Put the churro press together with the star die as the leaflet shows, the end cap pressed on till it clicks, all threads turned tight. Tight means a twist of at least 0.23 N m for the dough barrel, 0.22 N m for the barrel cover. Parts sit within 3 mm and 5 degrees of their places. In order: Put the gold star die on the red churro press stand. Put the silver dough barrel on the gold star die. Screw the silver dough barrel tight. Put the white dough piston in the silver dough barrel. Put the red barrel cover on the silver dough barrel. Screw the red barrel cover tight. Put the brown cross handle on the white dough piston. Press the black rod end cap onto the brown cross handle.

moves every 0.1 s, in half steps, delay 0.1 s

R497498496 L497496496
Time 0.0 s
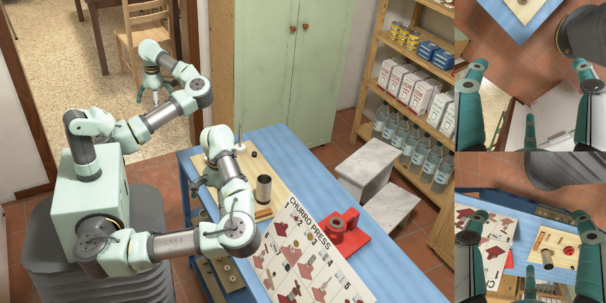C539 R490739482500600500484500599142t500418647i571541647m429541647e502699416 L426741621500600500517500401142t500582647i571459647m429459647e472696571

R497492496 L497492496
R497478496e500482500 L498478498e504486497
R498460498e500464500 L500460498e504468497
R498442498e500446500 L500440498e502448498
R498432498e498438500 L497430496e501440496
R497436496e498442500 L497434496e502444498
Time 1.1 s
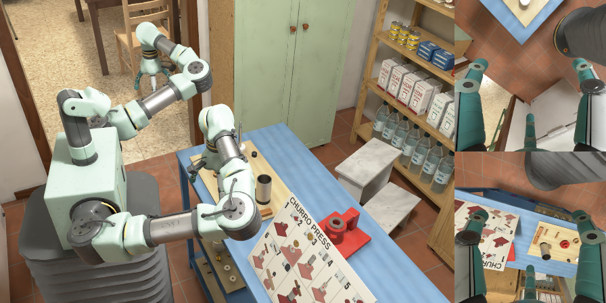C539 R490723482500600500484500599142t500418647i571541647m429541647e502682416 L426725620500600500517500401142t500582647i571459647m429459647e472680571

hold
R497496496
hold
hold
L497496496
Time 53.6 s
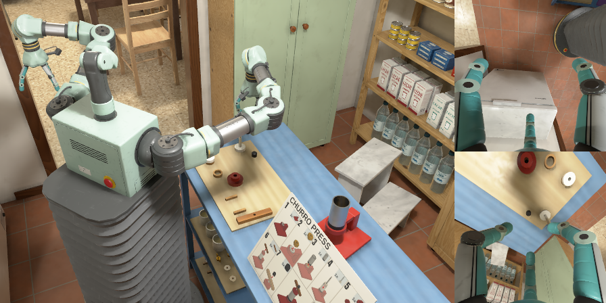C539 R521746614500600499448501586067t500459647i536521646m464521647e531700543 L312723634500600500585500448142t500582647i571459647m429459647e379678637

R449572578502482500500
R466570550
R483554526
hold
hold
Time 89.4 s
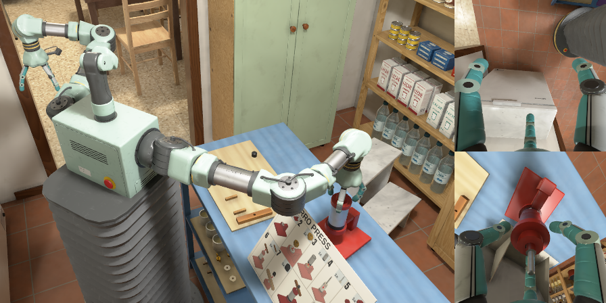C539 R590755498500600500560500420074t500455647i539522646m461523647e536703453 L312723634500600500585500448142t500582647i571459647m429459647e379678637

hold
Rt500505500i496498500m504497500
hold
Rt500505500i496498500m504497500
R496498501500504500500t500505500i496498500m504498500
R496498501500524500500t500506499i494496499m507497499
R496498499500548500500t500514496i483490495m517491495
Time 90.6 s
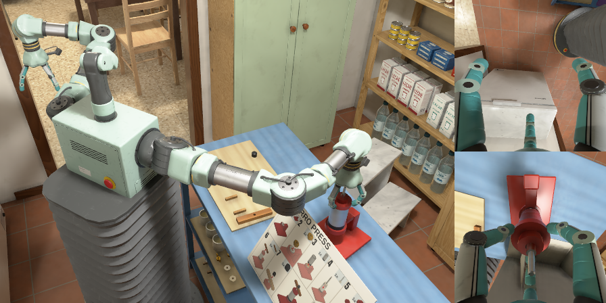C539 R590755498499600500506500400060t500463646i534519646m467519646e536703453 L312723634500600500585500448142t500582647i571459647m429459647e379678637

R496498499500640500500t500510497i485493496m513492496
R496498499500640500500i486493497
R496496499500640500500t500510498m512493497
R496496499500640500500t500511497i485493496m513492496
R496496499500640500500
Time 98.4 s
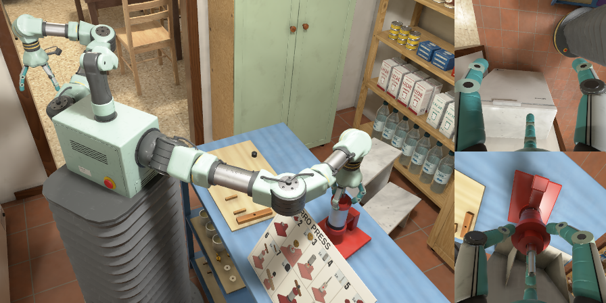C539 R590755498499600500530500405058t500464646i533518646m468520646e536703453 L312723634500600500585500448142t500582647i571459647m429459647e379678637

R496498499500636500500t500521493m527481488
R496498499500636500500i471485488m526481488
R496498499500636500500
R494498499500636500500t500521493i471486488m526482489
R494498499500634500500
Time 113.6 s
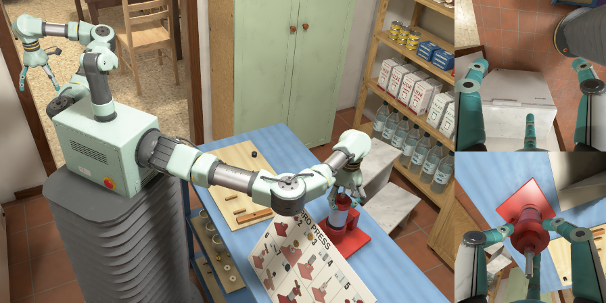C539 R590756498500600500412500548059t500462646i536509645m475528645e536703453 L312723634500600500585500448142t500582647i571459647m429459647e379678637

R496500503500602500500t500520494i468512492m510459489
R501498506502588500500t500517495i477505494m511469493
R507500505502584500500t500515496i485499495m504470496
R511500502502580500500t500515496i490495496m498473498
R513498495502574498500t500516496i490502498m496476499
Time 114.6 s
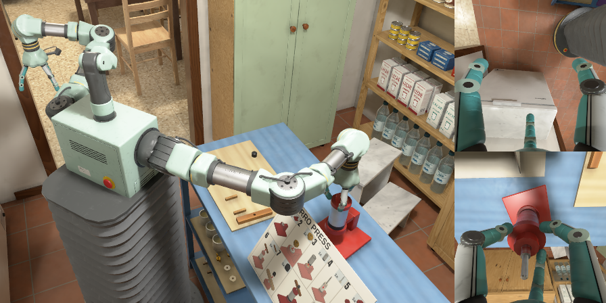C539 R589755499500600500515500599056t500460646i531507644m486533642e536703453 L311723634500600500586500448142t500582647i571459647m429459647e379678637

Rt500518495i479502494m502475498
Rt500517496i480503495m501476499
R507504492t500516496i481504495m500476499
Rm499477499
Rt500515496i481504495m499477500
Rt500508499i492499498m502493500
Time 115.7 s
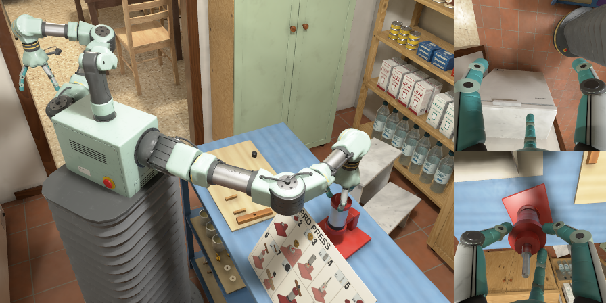C539 R589755499499600501518499598058t500457647i532513645m488533640e536703453 L312723635500600500585500448142t500582647i571459647m429459647e379678637

Rt500492500i511508501m474501505
Rt500496500i510511501m470495505
R497500496500498500500t500501500i503508501m485495503
Ri499504500m494492501
R494496499500488498500m501494500
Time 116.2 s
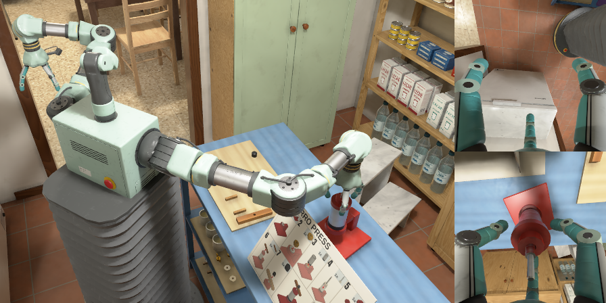C539 R590756497499600500519500598083t500451647i543522646m459530646e536703453 L312723634500600500585500448142t500582647i571459647m429459647e379678637

R494496499500468498500m501495500
R496496499500440498500
R496498499500410500500i499501500
R498498498500390500500m500499500
R496498499500378500500
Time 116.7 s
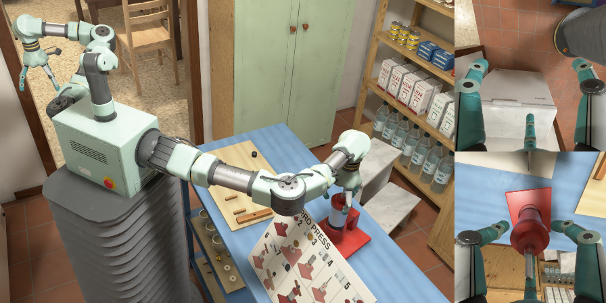C539 R590756498500600500490500599078t500453647i541523646m460524647e536703453 L312723634500600500585500448142t500582647i571459647m429459647e379678637

R496496499500374500500
R496496499500374500500
R496496499500374498500
R496498499502374500500
R495498497500372500500
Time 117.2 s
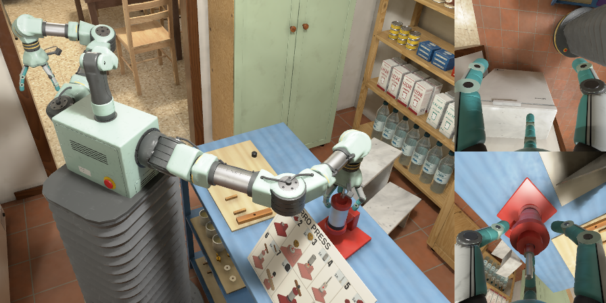C539 R590756498500600500416500555078t500453647i540524646m459524647e536703453 L312723634500600500585500448142t500582647i571459647m429459647e379678637

R495498497500372500500
R496498499500384498500
R496496499502404498500
R496488499500432500500
R495470497500462500500
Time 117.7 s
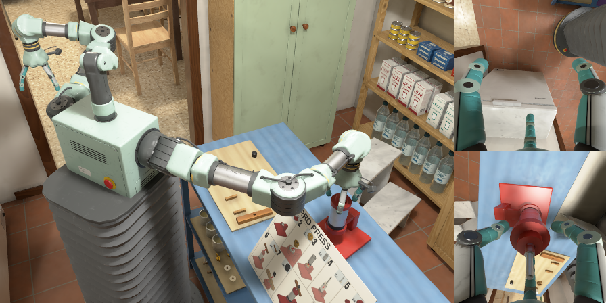C539 R590756498500600500404500473078t500453647i540524646m459524647e536703453 L312723634500600500585500448142t500582647i571459647m429459647e379678637

R496442499
R498410498
R496404499
R492420500
R490444500500500500500
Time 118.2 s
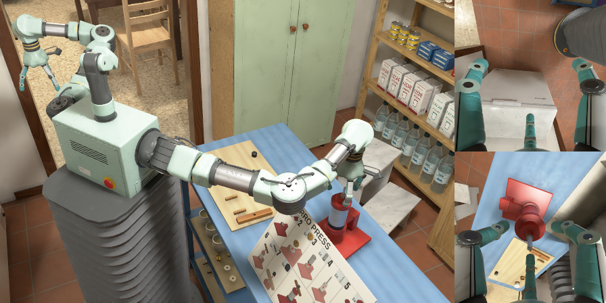C539 R590744498500600500410500457078t500453647i540524646m459524647e537705455 L312723634500600500585500448142t500582647i571459647m429459647e379678637

R490458500
R490462502
R490464502500498500500
R469464509500490500500
R441464519500480500500
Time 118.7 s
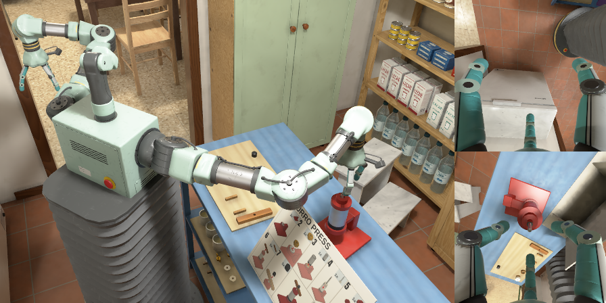C539 R589734498500600500410500457078t500453647i540524646m459524647e538703458 L312723634500600500585500448142t500582647i571459647m429459647e379678637

R412474531500468500500
R398486538500458500500
R392500541500454500500
R392510541500452500500
R394520541500452502500
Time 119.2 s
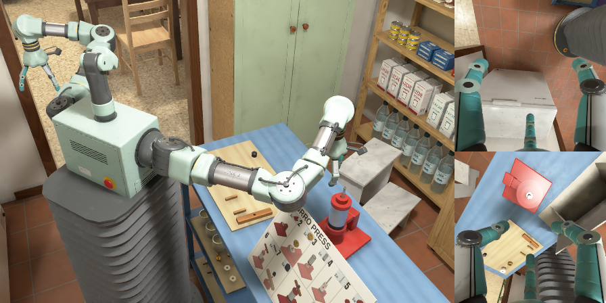C539 R573730504501600500422500438078t500453647i540524646m459524647e536701453 L312723634500600500585500448142t500582647i571459647m429459647e379678637

R396530540500452502500
R400538537500452502500
R401546537500452502500
R405552534502452502500
R409560533502454502500
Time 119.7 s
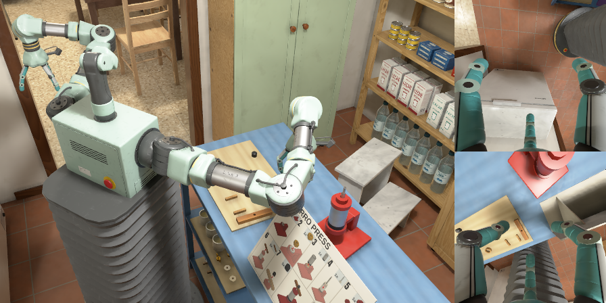C539 R555736512501600499445500417078t500453647i540524646m459524647e534700449 L312723634500600500585500448142t500582647i571459647m429459647e379678637

R417568532502454502500
R422574529500454502500
R430582527500452502500
R435586524500452502500
R443592520502452502500
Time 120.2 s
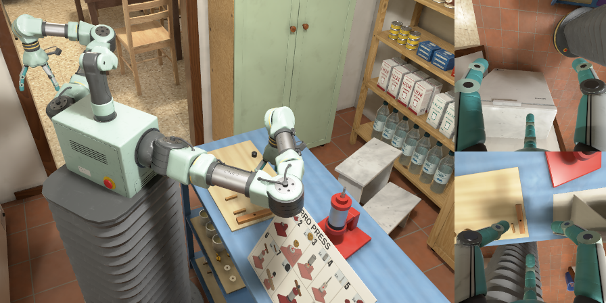C539 R536752520500600499479499402078t500453647i540524646m459524647e534702450 L312723634500600500585500448142t500582647i571459647m429459647e379678637

R448596517502452500500
R458602513502452500500
R466604511500452500500
R473608510500454500500
R479610506500458500500e512530530 Le502502500
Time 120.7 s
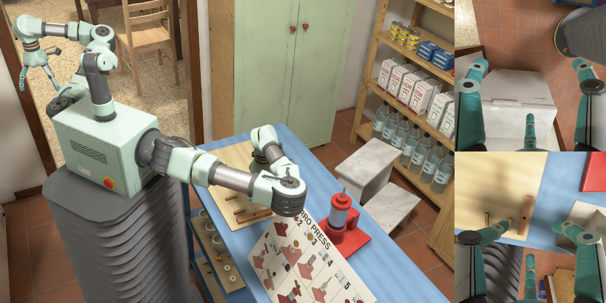C539 R526772524500600500514500401078t500453647i540524646m459524647e537706454 L312723634500600500585500448142t500582647i571459647m429459647e379678637

R486600503502468500500
R492580502
R496554499
hold
R498508498
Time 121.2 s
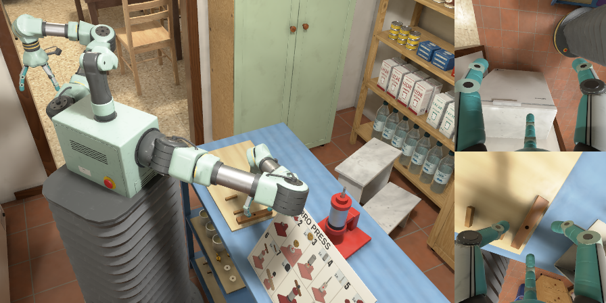C539 R523792525500600500534500406078t500453647i540524646m459524647e538712459 L312723634500600500585500448142t500582647i571459647m429459647e379678637

R498500498500500500500
hold
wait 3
R502498500
hold
hold
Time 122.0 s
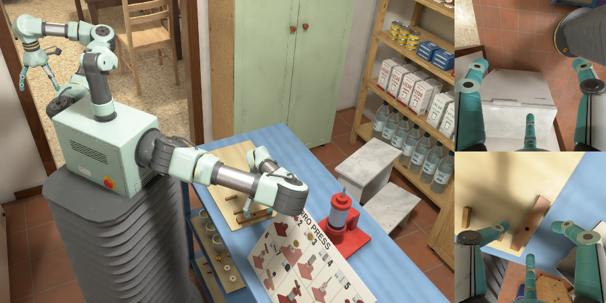C539 R523793525500600500535500406078t500453647i540524646m459524647e538712460 L312723634500600500585500448142t500582647i571459647m429459647e379678637

hold
R495508497t500502500i499499500m501499500
R491520498t500510500i492495500m509495500
R491536496t500504500i496497500m505497500
R493544497t500513497i484490496m517490496
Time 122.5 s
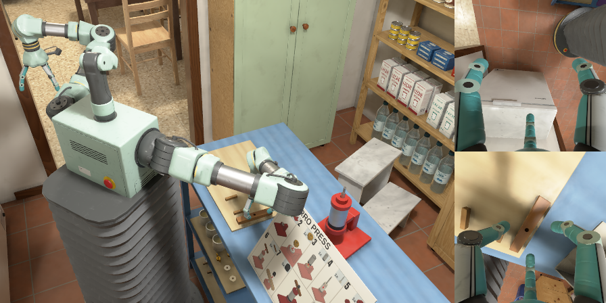C539 R523794525500600500534500406077t500454647i540524646m460523647e539713460 L312723634500600500585500448142t500582647i571459647m429459647e379678637

R495544497500498500500t500505500i496497500m504498500
R498536498i497498501m502499500
Rt500508499i491495499m509495498
R498508498t500499500i501501501m499501501
Rt500499500m498501501
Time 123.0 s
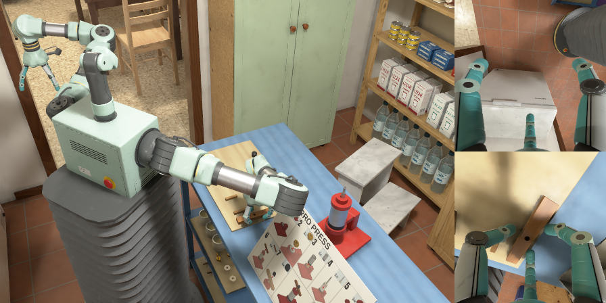C539 R523803525500600500535500406052t500465646i529517646m471517646e539716462 L312723634500600500585500448142t500582647i571459647m429459647e379678637

hold
hold
hold
Rt500508500i492496500m508495500
Rt500511500i490494500m510494500
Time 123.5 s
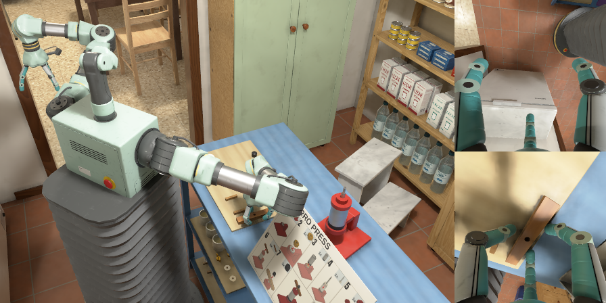C539 R522803525500600500535500406055t500465646i531518647m469518647e539716462 L312723634500600500585500448142t500582647i571459647m429459647e379678637

Rt500511500i490494500m511494500
Rt500511500i490494500m510494500
Rt500502499i496497498m504497498
Rt500506497i493495496m507495496
Rt500510495i490492493m510492493
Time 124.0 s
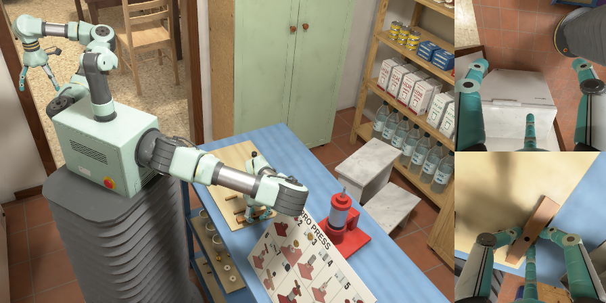C539 R522803525500600500535500406031t500475647i519512647m481512647e539716462 L312723634500600500585500448142t500582647i571459647m429459647e379678637

Rt500511495i492493495m509493495
R500488498t500513495i494493497m506493497
R500470498t500511496i494494497m506493497
R500442498500506500500i495494498
R502412498500514500500t500511496
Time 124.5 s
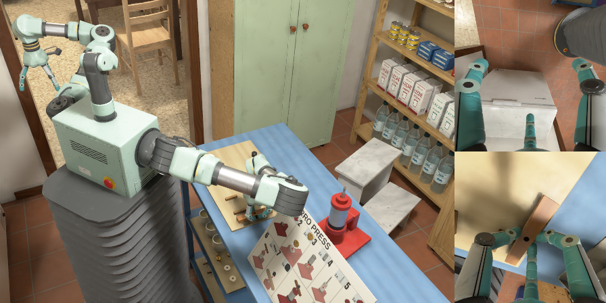C539 R523801525500600500535500406021t500476646i512511643m489510643e539716462 L312723634500600500585500448142t500582647i571459647m429459647e379678637

R507390494500524500500
R512378491500534500500
R522374487500542500500i498493498m503493498
R529376484500546500500
R538378478500548500500
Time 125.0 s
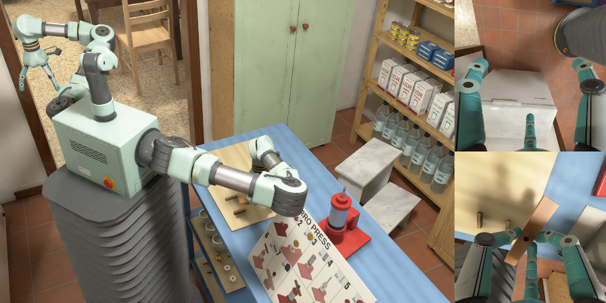C539 R526778523500600500515500401021t500475646i511510643m489510643e537708455 L312723634500600500585500448142t500582647i571459647m429459647e379678637

R544382475500548500500i496494497m504494497
R554386472500546500500
R559392469500546500500
R566398466498546500500
R574402462498546500500
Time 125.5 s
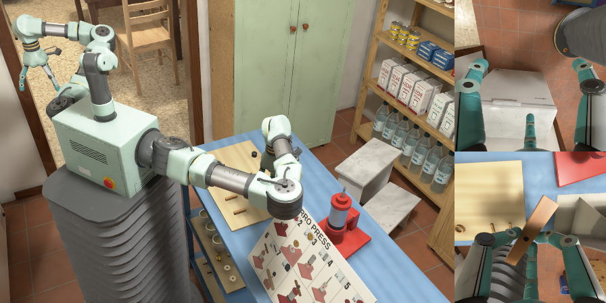C539 R536755518500600500481501402020t500475646i511510643m490510643e533701448 L312723634500600500585500448142t500582647i571459647m429459647e379678637

R579408459500546500500
R585416456500548500500
R590424453500548500500
R594432452500546500500
R598440449500546500500
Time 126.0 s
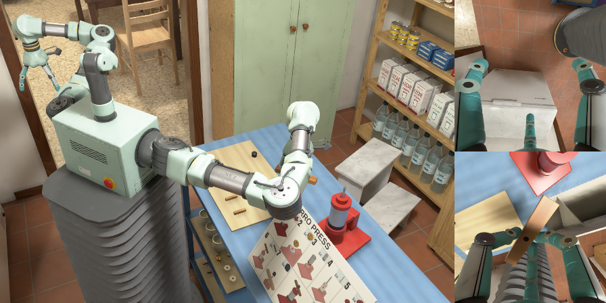C539 R554737509500600500449500414020t500475646i511510643m490510643e532699446 L312723634500600500585500448142t500582647i571459647m429459647e379678637

R602450448498546500500
R592464452498540500500
R568480463498530498500i497494498m502493498
R546492474500518498500
R533496481500512498500
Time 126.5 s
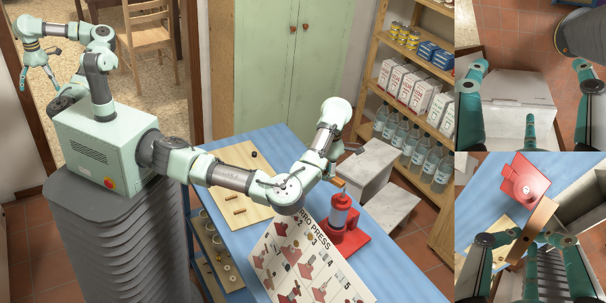C539 R573729500499600500427499432020t500475646i511510643m490510643e534699449 L312723634500600500585500448142t500582647i571459647m429459647e379678637

R529498484500510498500
R527498484500510498500
R527500484500510498500
R531502481500510498500m503494497
R537506480
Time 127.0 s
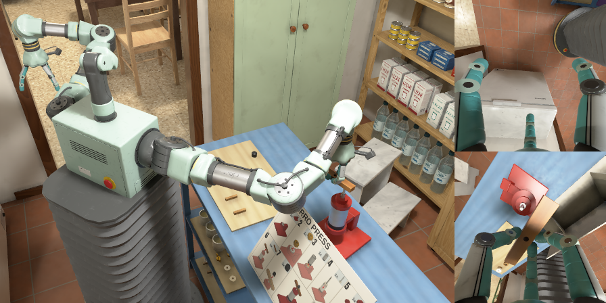C539 R580729497500600501422500438020t500475646i511510643m490510643e535700451 L312723634500600500585500448142t500582647i571459647m429459647e379678637

R533508481
R520506488
hold
hold
hold
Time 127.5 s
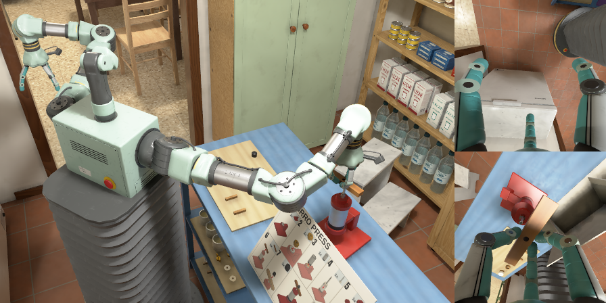C539 R585731494500600500420500439020t500475646i511510643m490510643e536701453 L312723634500600500585500448142t500582647i571459647m429459647e379678637

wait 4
R493498497
hold
hold
R496496499
hold
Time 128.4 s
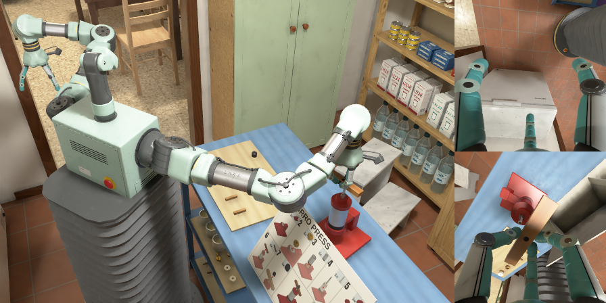C539 R585731494500600500420500439020t500475646i511510643m490510643e536701453 L312723634500600500585500448142t500582647i571459647m429459647e379678637

R498498500
R505504505503500495500
R514510509504500491500
R517516511506500489500
R512520510506500489500
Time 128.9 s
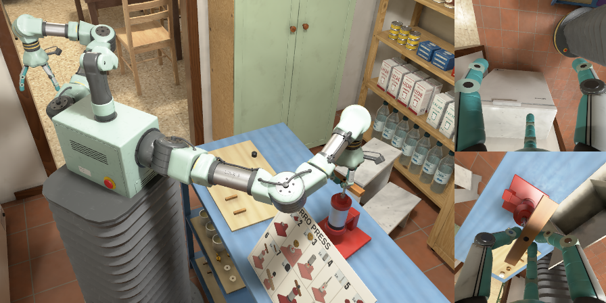C539 R587732495503600502421503439020t500475646i511510643m490510643e536701453 L312723634500600500585500448142t500582647i571459647m429459647e379678637

R506522507
R501520504
R498516500
R496514499
R496512499
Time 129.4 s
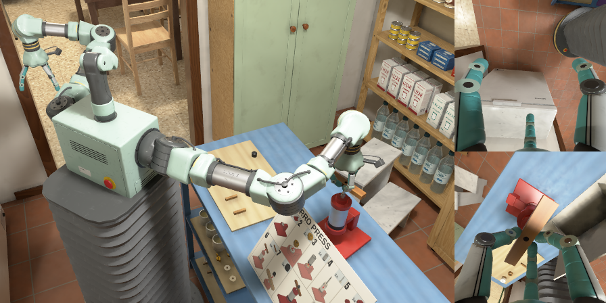C539 R589736496507600504421508439020t500475646i511510643m490510643e534700450 L312723634500600500585500448142t500582647i571459647m429459647e379678637

R496510499
hold
hold
hold
R496506499
R496514499
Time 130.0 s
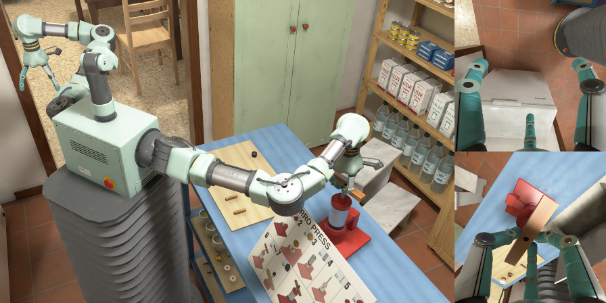C539 R589738496507600504421508439020t500475646i511510643m490510643e534700449 L312723634500600500585500448142t500582647i571459647m429459647e379678637

R496522499
R496524499
R498522498m502494498
R498516498
R498508498
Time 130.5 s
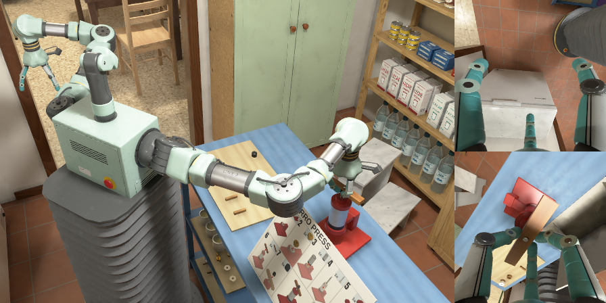C539 R589743496507600504421508439020t500475646i511510643m490510643e533699448 L312723634500600500585500448142t500582647i571459647m429459647e379678637

hold
hold
R496498499
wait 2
Rt500506498i498497499m501497499
R496496499500502500500t500501500i499500500m501500500
Rt500498500i501501500m499501500
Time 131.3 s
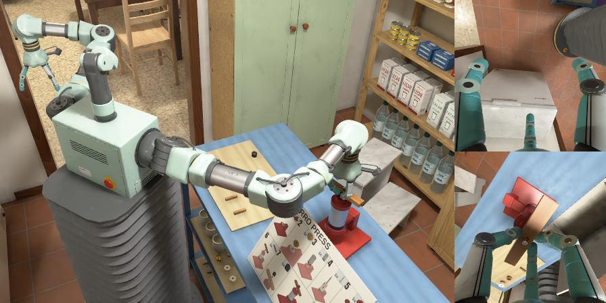C539 R589745496507600504421508439020t500475647i511510643m490510643e533699448 L312723634500600500585500448142t500582647i571459647m429459647e379678637

Rt500497500i503501500m497501500
Rt500496499i504501500m496501500
R498494498t500493500i511504502m489505502
R496476499t500493500i514505503m486505503
R496454501t500496500i513505503m486505503
